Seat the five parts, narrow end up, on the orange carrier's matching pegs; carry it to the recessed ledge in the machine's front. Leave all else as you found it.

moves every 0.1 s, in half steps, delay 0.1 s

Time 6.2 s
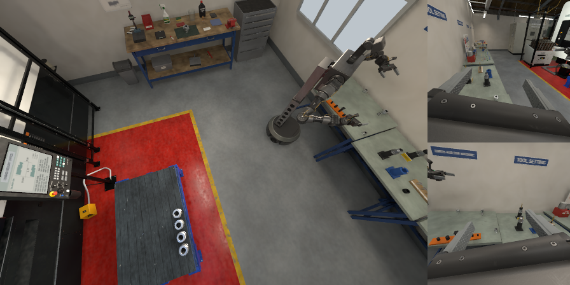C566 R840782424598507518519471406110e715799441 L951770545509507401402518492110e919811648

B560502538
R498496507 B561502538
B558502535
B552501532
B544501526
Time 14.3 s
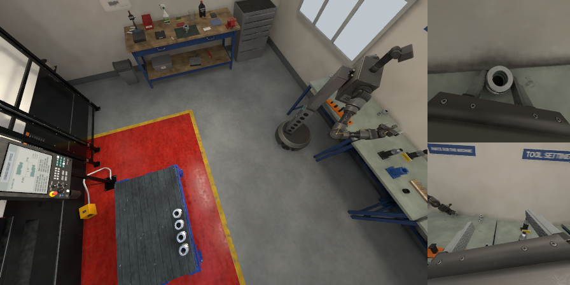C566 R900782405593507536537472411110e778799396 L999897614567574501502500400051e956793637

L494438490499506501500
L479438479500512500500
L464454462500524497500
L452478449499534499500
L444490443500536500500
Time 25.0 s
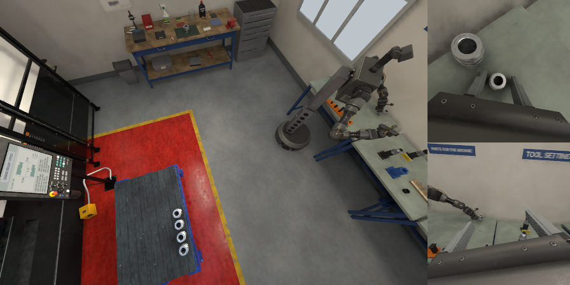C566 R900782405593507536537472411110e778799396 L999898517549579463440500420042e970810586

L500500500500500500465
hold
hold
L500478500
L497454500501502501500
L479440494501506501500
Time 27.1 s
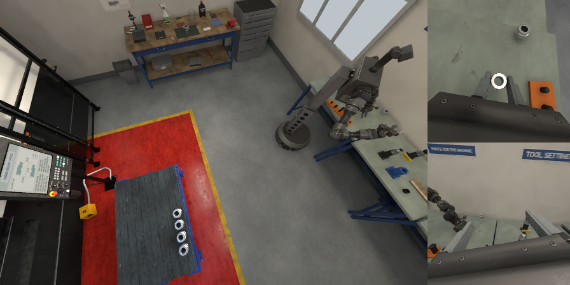C566 R900782405593507536537472411110e778799396 L959883494513579440402500479033e968810597

L389496468500530500500
L393498469499530501500
L409506476500528503500
L429514483501528501500
L457516490500522500500
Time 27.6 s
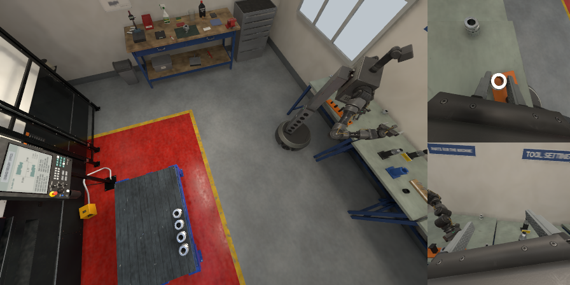C566 R900782405593507536537472411110e778799396 L932883486496579439400500506033e964817587

L478514496500516500500
L490508498
hold
hold
hold
L503508500499500499500
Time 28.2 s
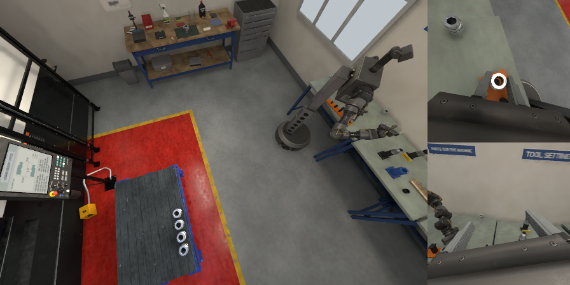C566 R900782405593507536537472411110e778799396 L927886485490579440401500516033e963818584

L503518500
L500524500
L500526500
L500526500
L501524501500500500514
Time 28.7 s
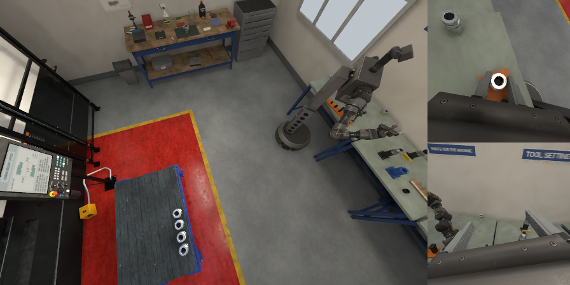C566 R900782405593507536537472411110e778799396 L927891485490579439401500516033e961820584

L501514501500500500511
hold
hold
hold
hold
L500478500
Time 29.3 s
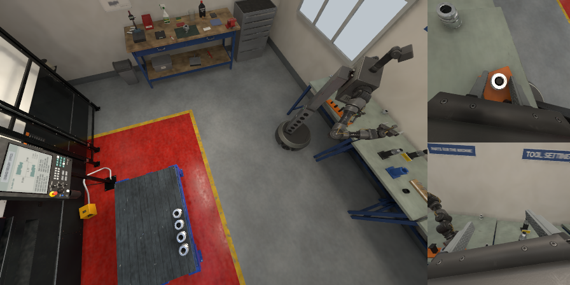C566 R900782405593507536537472411110e778799396 L927894485490579439401500516044e960822584

L500454503e520476501
L502434511e529466509
L505432527500496500500e527466524
L515448556500484500500
L523474584501472501500
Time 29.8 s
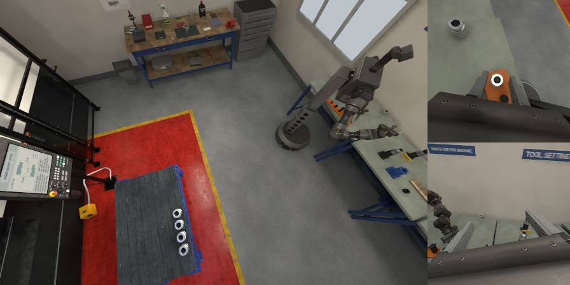C566 R900782405593507536537472411110e778799396 L928882488491579439401500515044e965816587

L526492602500468503500
L527502607499468501500
L527506609500466500500
L527506609501466501500
L529504608501468501500
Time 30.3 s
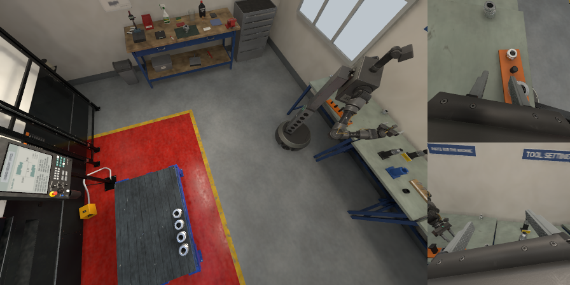C566 R900782406593507536537471411110e778799396 L934879514507579439401499487044e959811615

L527504607500468500500e459462590
L527506609500466500500e460458581
L526506611500468500500e462454571
L523504611500468500500
L517506610501470499500
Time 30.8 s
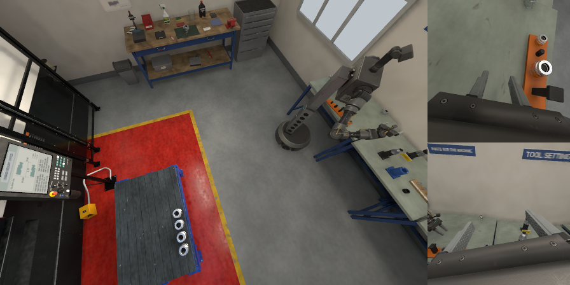C566 R900782405593507536537471411110e778799396 L942880543524580445409498458044e948800639

L512506610501470499500
L509504610500472500500
L504504611501472501500
L503506612501472501500
L499506610500474500500
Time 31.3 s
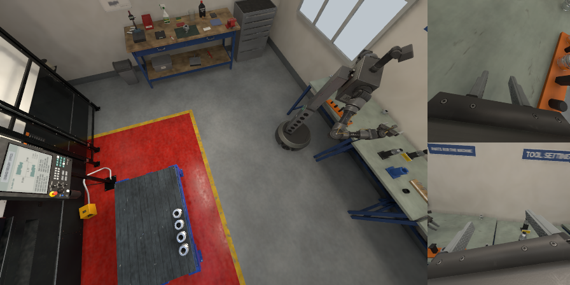C566 R900782405593507536537472411110e778799396 L945881573537580454424498435044e941787651

L496506610500474500500
L494506604501472501500
L492504600503470500505
L491504596503466500500
L490506594501464501505
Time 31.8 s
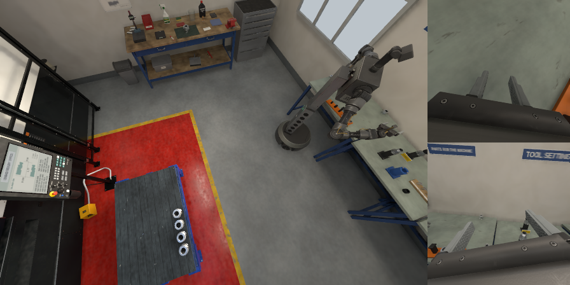C566 R900782405593507536537472411110e778799396 L944882602547581465443497418048e938779657

L487506594501462501500
L487504594501462501503
L486504595501462501500
L484506600503462500503
L480506601503462500500
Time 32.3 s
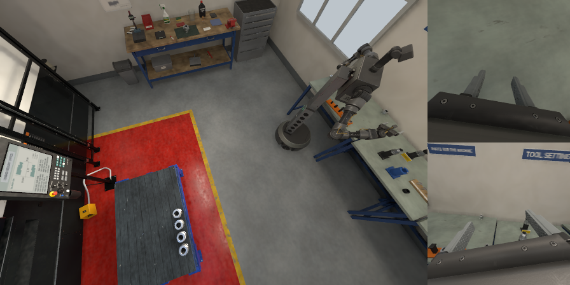C566 R900782405593507536537472411110e778799396 L941883628555582483475497403056e934778659

L480506601501462501504
L478504602501462501500e494502502
L475504605503462500503
L474506606503462500500
L472506605503462503503
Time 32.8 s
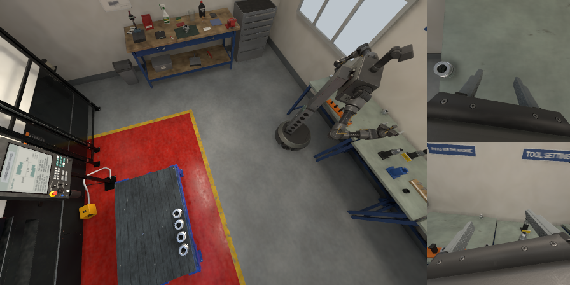C566 R900782405593507536537472411110e778799396 L935884656557582504510498400066e931778660

L471504600503464503500
L473504590503468503500
L479504570501476501500
L486502547503484500500
L491502524503492500500
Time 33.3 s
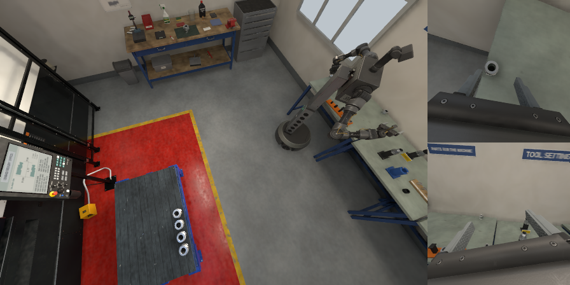C566 R900782405593507536537471411110e778799396 L929885681552583520538499408069e929778661

hold
hold
hold
L508514503500500500497
L517526507500498500494
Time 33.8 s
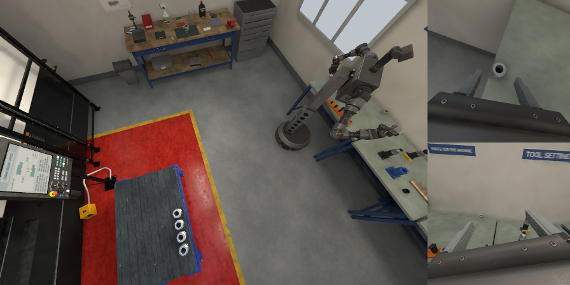C566 R900782405593507536537472411110e778799396 L928885684551583523541500409069e928778661

L522534507501498501500
L524538509501500501496
L519534507
L515528505499500501497
L512522505
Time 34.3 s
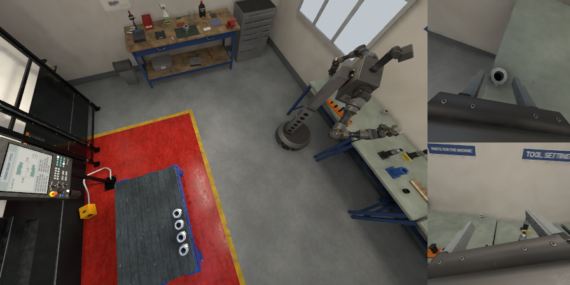C566 R900782405593507536537472411110e778799396 L934895686551583523542500409056e928783660

L510516505
L507510502
hold
L500500500
L499498501500500500460
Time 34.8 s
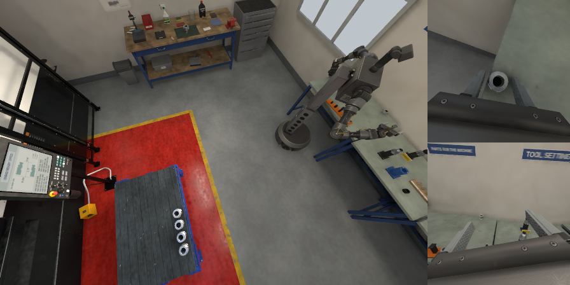C566 R900782405593507536537472411110e778799396 L936898687550583523542500409056e927785659

L499500501500500500460
L500500500500500500460
L499500499500500500460
L500500500500500500460
L500500500
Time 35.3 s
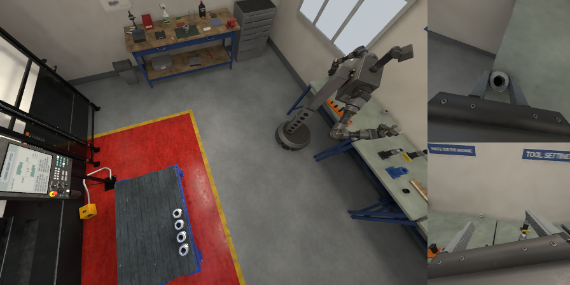C566 R900782405593507536537472411110e778799396 L935898687550583523542500409039e927785660

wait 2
L500476500501500499500
L502454496
L508440482500506500500
L514438461500514500500
L523458432500524500500
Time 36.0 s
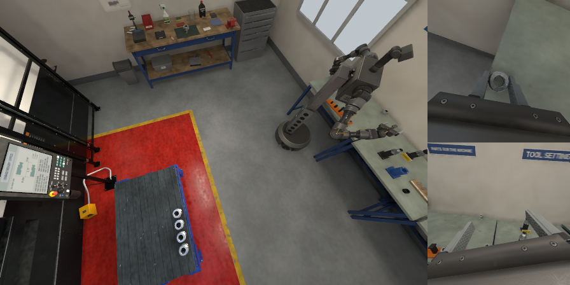C566 R900782406593507536537471411110e778799396 L936890685551583523541500409039e931778660

L533480407499534499500
L539490393499538499500
L541492392499538499500
L538492392500538500500
L537492390500540500500
